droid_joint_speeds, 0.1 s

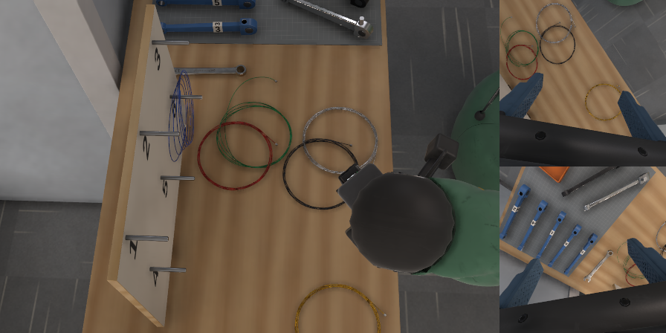R joints 6 113 6 114 115 -91 24, 566 -571 274, 0 0 -100, 0 100 0, 110. L joints 103 11 -85 63 -60 102 -131, 865 -101 278, -31 -21 -93, 10 96 -25, 98. Torso joints 503. Camera 1129 -11 996, -26 -32 -91, -69 72 -5

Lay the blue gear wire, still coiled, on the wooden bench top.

[0.00, 0.00, 0.00, 0.00, 0.00, 0.00, 0.00, 0.00, -0.22, -0.12, 0.25, -0.30, 0.41, 0.06, -0.06, 0.14, 0.000]
